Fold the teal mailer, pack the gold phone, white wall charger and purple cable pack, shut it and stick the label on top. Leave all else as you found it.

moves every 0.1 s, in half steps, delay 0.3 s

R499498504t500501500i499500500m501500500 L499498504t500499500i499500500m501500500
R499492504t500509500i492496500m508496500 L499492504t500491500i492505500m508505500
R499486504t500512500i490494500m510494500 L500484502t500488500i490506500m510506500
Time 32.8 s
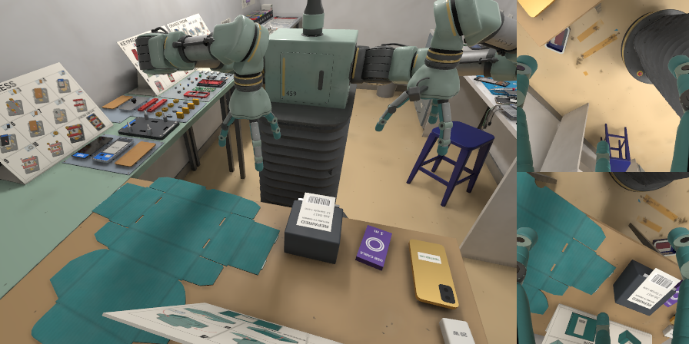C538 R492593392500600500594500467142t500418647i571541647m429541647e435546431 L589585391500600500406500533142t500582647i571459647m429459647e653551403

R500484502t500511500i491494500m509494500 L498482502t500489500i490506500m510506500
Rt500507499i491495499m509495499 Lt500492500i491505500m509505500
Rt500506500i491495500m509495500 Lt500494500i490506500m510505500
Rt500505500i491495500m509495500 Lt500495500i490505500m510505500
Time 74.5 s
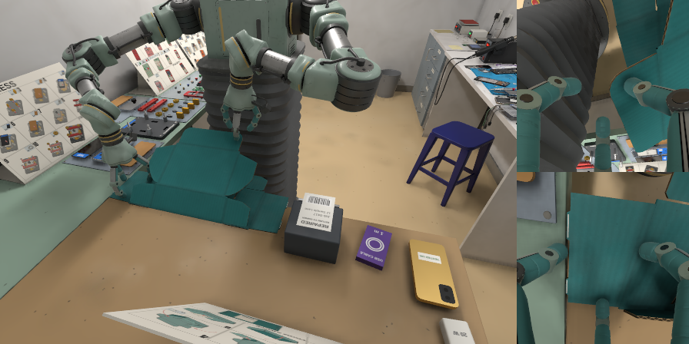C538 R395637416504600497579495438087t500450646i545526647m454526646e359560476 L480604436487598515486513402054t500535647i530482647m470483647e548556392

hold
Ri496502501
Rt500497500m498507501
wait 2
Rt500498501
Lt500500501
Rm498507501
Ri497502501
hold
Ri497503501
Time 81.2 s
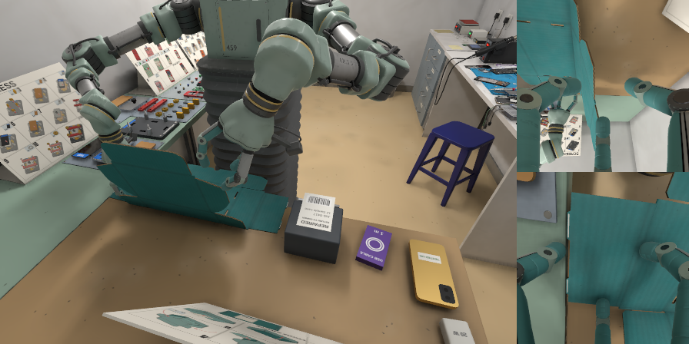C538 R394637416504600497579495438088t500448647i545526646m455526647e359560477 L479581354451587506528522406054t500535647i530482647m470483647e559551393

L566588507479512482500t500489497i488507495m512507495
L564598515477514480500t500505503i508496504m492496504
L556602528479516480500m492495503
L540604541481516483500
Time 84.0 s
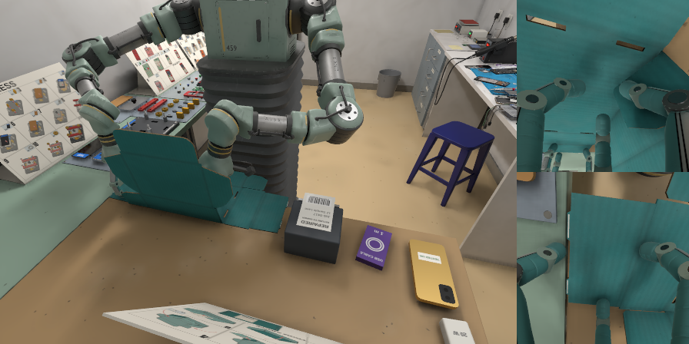C538 R394637416504600497579495438088t500448646i545526647m455527646e359560477 L458632389469595493551511415043t500529646i526485647m474485647e545584403

L543490522497546493500
L567488524495566491500
Rm499504501 L576486519495574491500t500501500e562482494
L570468504497568493500e552472491
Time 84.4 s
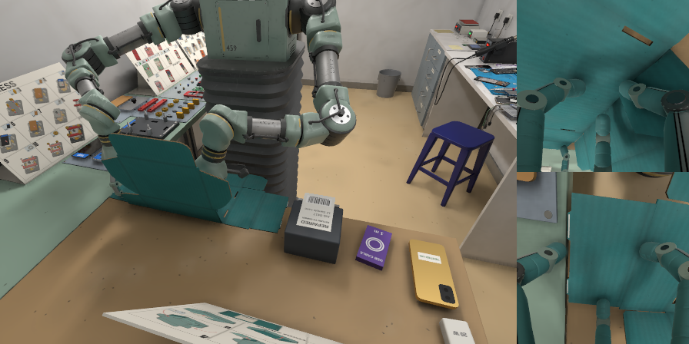C538 R394637416504600498579495438088t500448647i545526647m455527646e359560476 L456633388468594491559513420043t500529647i526485647m474485647e543585404

Ri497502501 L555448489499554496500
Rm499504502 L533426475500536498500
L513416472500520498500
L501414472500510498500
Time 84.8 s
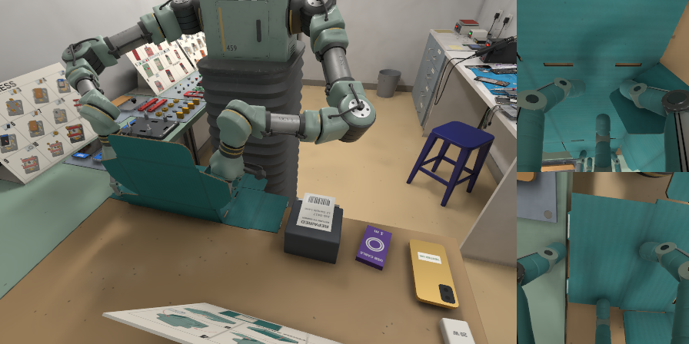C538 R394637416504600498579496438088t500448647i545526647m455526646e359560476 L469630391471596501520507402044t500530647i526485647m474485647e554581403

L496424475
L496454485
L499480494
hold
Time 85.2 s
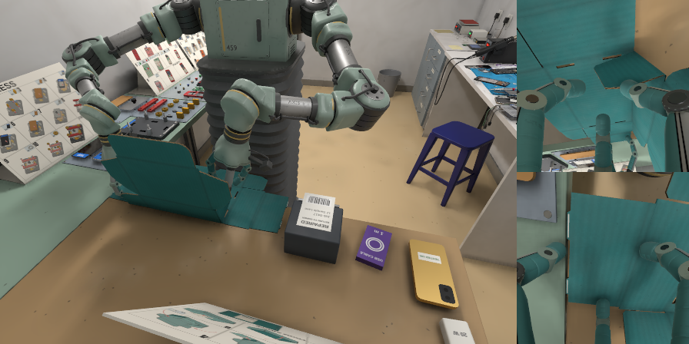C538 R394637416504600497579495438088t500448647i545526647m455526647e359560476 L473615387473596506503507400044t500530647i526485647m474485647e557570398

hold
L498500500
R501520506t500508500i492497500m507497500
R501504506t500512500i489494500m510494500
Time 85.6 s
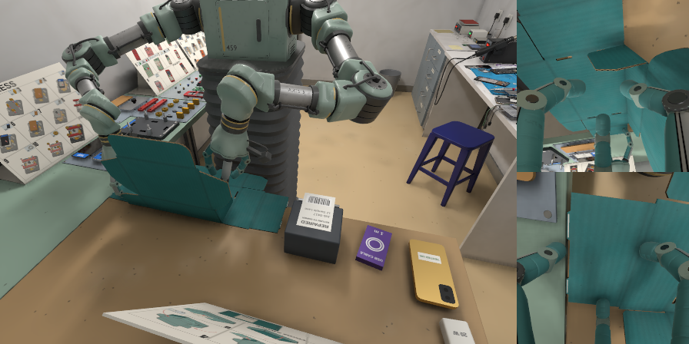C538 R394637416504600497579495438088t500448647i545526647m455526647e359560476 L473609385473596506502507400044t500530647i526485647m474485647e556565396

R501488506504498501500t500512500
R503472507t500508500i490494500m510494500
R503466507t500497500i490494500m510494500
R503474505i491495500m511494500
Rt500509498i494496498m507496498
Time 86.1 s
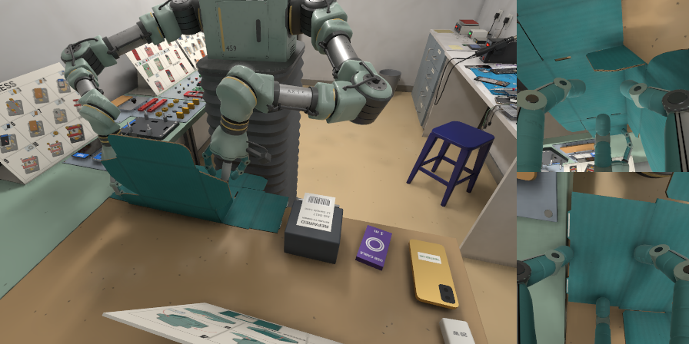C538 R394636416503600498579496439072t500457647i537522647m459523647e359559476 L473610384473596506502507400044t500530647i526485647m474485647e556565396

Rt500525494i482489492m519489492
Rt500506500i499499500m503499500
Rt500501502
Rt500504499i495497499m506497499
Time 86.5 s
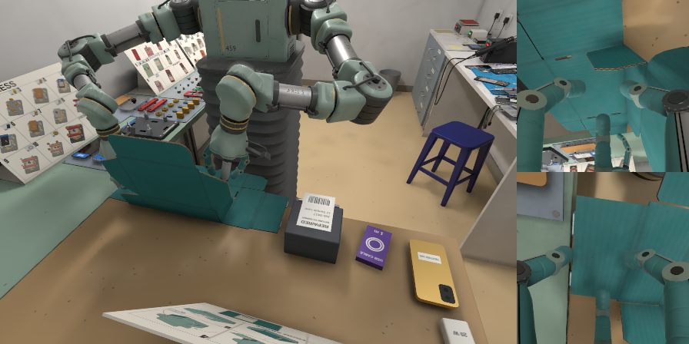C538 R394632416503600499579497439055t500458647i527516646m471516646e358557476 L473609385473596506502507400044t500530647i526485647m474485647e556565396

R502492502t500503500i497499500m503498500 L502494502
R502480502t500499501i503502502m496502502e503486496 L504480503e496488501
R502462502e503468494 L504462503e496470501
R502444500e503452494 L502444502e496452499
